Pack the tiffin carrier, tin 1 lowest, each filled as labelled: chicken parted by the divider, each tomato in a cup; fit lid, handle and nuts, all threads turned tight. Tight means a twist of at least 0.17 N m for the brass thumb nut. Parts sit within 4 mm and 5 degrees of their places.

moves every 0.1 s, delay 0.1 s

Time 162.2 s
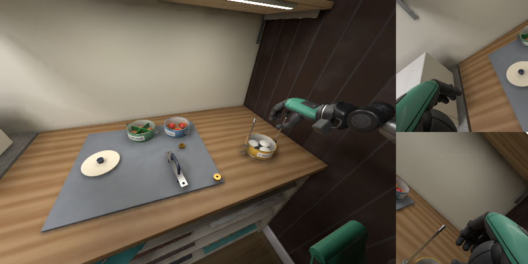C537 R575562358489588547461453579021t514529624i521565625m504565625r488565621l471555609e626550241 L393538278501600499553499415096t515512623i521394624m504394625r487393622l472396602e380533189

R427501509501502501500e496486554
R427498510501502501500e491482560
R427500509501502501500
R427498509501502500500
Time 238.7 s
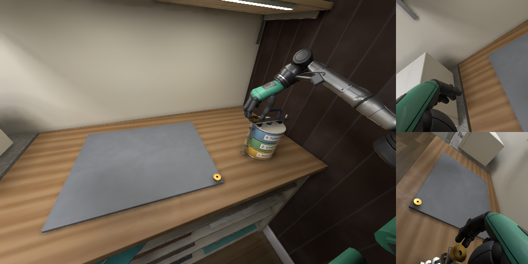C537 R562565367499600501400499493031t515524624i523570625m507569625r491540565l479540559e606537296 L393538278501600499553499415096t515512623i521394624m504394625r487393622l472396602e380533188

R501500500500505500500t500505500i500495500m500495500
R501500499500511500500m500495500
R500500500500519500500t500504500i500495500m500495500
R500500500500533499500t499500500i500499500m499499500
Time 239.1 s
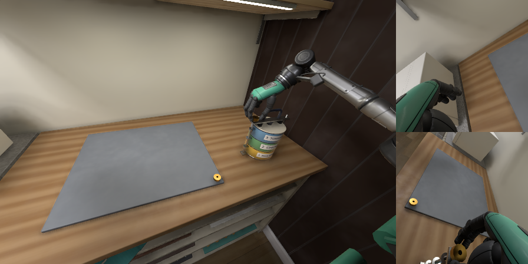C537 R562565367499600501400499503023t515527624i524566625m507566626r491540565l479540559e608537294 L393538278501600499553499415096t515512623i521394624m504394625r487393622l472396602e380533188

R501500500500546499500t501505499i500498500m499497499
R501500500500554500500t501510498i499497499m499496498r499500498l500500498
R501500500501556501500t501512497i499495498m500494497r500500497l501500497
R501500500501556501500t501510497i499494498
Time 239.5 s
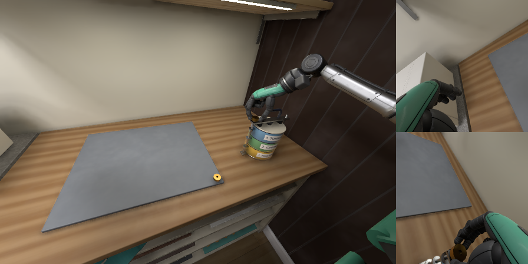C537 R563565368501600500421501561021t515529624i524565626m506565626r490540564l478540558e616537283 L393538278501600499553499415096t515512623i521394624m504394625r487393622l472396602e380533188

R501500500501556500500t501511497i499493498m500493498r500500497l501501498
R501499501500556500500i499492498r500500497l500500498
R501499501500557500500l500500498
R501499501500557501500r500500497l500500498
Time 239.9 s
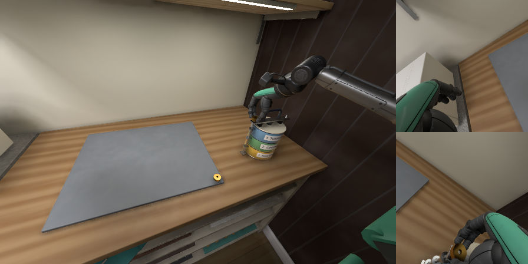C537 R563564368501600500495500600020t516529624i524565625m506564626r490540560l479540555e618536280 L393538278501600499553499415096t515512623i521394624m504394625r487393622l472396602e380533188

R501499501501555500500e482501530
R501499500501547500500t500511497r500501497l500501498
R502499500500536499500
R502499500500520500500
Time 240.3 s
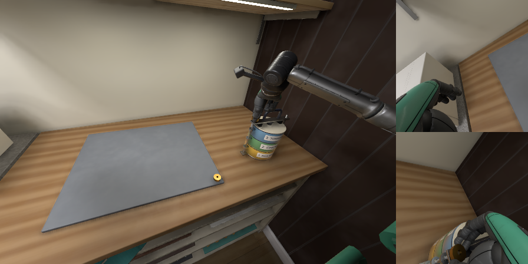C537 R563565367500600501556500583020t516528624i524564625m506563625r491541557l479541553e611537291 L393538278501600499553499415096t515512623i521394624m504394625r487393622l472396602e380533188

R502499500500508500500t499508498i499496499m500497499r499501499l500501498
Rt499510498i499496499
Rt500512497i499495499m500496498r499501499
Rt500513496r500502499
R501499500500498500500t500507498i500497499m500498499r500501500
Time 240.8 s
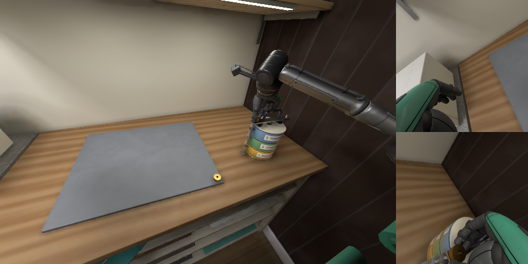C537 R563565368500600501562499578021t516528625i524564625m506563625r490542556l478542551e609537292 L393538278501600499553499415096t515512623i521394624m504394625r487393622l472396602e380533188

R501499500500496500500t500499500i500500499m500500501r500499500
R501499500500492500500i500501500m500501500
R501499500499487500500t500498500i500502500m500502500
R501500499499476500500t499498500i500503501m500503500
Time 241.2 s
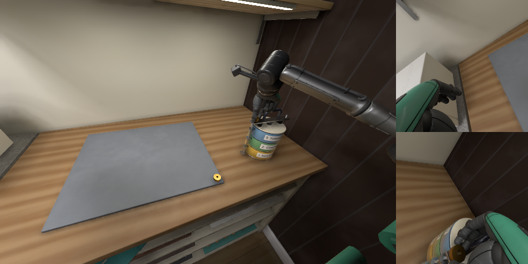C537 R563564368500600501557499582024t517526625i524565625m506564626r490541556l478542551e611537291 L393538278501600499553499415096t515512623i521394624m504394625r487393622l472396602e380533188

R500501499500460500500t499498500i500503500m500503500
R500501499500448501500t499498500i500503500m500503500
R500499499500443501500m500503500r500500503l500499501
R500499500500443501500t499500500r500499503l501498505
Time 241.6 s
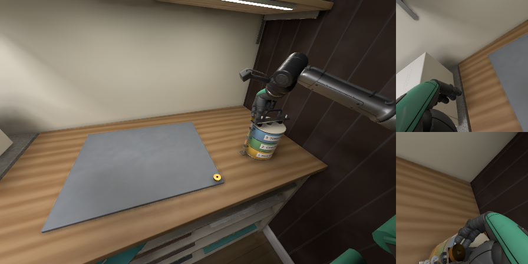C537 R563565368501600500505500600029t516524625i524568625m506568626r490541556l478542551e618536281 L392538278501600499553499415096t515512623i521394624m504394625r487393622l472396602e380533188

R499499500501443501500r500499507l500499504
R499499501501443501500l500499503
R499499501501443501500l500500502
R499499500500443501500r500500502
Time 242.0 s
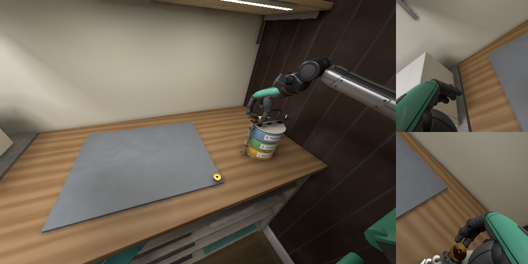C537 R563565368501600500434500575030t515524625i524569625m506569626r490540563l478540555e618536281 L392538278501600499553499415096t515512623i521394624m504394625r487393622l472396602e380533188

R499500500500443501500r500500502l500500502e480502531
R500500500500448501500r500500502
R500499500501458500500l500500502
R500500499500472500500
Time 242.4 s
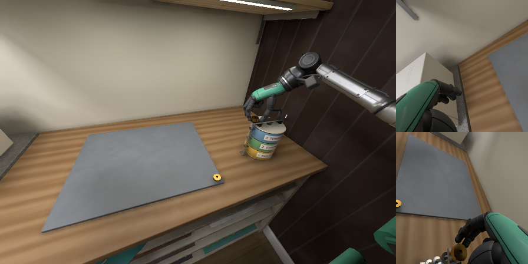C537 R562565367499600501401499511030t515524625i524569625m506569626r490540565l478540557e609537293 L392538278501600499553499415096t515512623i521394624m504394625r487393622l472396602e380533188

R500499499500487500500r500500501
Rl501500501
hold
R500500500
